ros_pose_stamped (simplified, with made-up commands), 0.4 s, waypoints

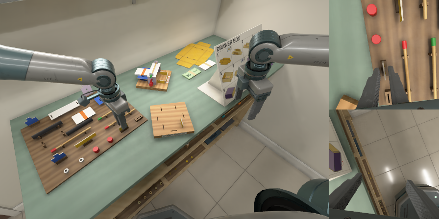R 444 -435 125, -2 -21 -98, -100 9 0, 100. L 532 67 52, 0 -1 -100, 86 51 0, 19. Base. Camera 131 -21 576, 63 -16 -76, -24 -97 0
right_pose: {position: {x: 0.4439, y: -0.4348, z: 0.1247}, orientation: {x: 0.672, y: -0.733, z: 0.071, w: 0.077}}
right_gripper: {position: 0.1000}
left_pose: {position: {x: 0.5322, y: 0.0668, z: 0.0523}, orientation: {x: 0.493, y: 0.870, z: -0.003, w: 0.000}}
left_gripper: {position: 0.0188}
base: {forward: 0.0000, left: 0.0000, turn_left: 0.000}

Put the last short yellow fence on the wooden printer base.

right_pose: {position: {x: 0.4439, y: -0.4348, z: 0.1247}, orientation: {x: 0.673, y: -0.732, z: 0.071, w: 0.080}}
left_pose: {position: {x: 0.5319, y: 0.0665, z: 0.0403}, orientation: {x: 0.497, y: 0.868, z: -0.002, w: 0.000}}
base: {forward: -0.0001, left: -0.0004, turn_left: 0.000}
